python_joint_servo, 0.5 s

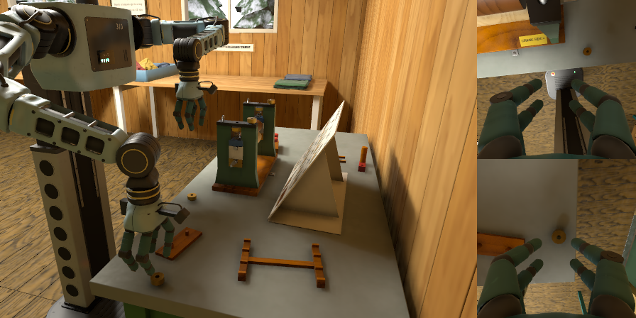R joints 50 66 -74 85 -104 68 -69, 453 -407 56, 0 0 -100, -5 -100 0, 42, tips 19 -29 131, 19 29 131, -19 29 131, -19 -30 131. L joints 93 28 -101 120 -92 82 -5, 344 51 210, -1 1 -100, -12 -99 -1, 42, tips 19 29 131, 19 -29 131, -19 -29 131, -19 29 131. Torso joints 766. Base. Camera 778 -890 481, -26 90 -36, 96 28 1
right.servo_j([0.871, 1.159, -1.287, 1.476, -1.810, 1.180, -1.197])
right.gripper.move(0.042)
right.move_thumb(0.019, -0.029, 0.131)
right.move_index(0.019, 0.029, 0.131)
right.move_middle(-0.019, 0.029, 0.131)
right.move_ring(-0.019, -0.030, 0.131)
left.servo_j([1.620, 0.491, -1.762, 2.091, -1.611, 1.424, -0.088])
left.gripper.move(0.042)
left.move_thumb(0.019, 0.029, 0.131)
left.move_index(0.019, -0.029, 0.131)
left.move_middle(-0.019, -0.029, 0.131)
left.move_ring(-0.019, 0.029, 0.131)
torso.move(0.766)
base.move(0.000, 0.000, 0.000)

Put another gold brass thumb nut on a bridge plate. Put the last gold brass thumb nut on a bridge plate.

right.servo_j([0.853, 1.141, -1.304, 1.414, -1.803, 1.136, -1.552])
right.gripper.move(0.041)
right.move_middle(-0.019, 0.030, 0.131)
right.move_ring(-0.019, -0.030, 0.130)
left.servo_j([1.371, 0.054, -1.869, 1.566, -1.778, 1.273, 0.211])
